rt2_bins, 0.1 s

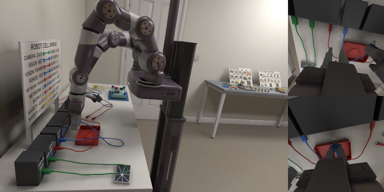R 404 155 882, 0 0 -100, 0 -100 0, 15. L 386 297 930, 5 0 -100, 0 -100 0, 25. Base. Camera 236 1050 1322, -17 -94 -29, -98 14 12

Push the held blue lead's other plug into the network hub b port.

0 131 129 122 128 128 128 255 115 141 132 128 130 128 161 128 128 128
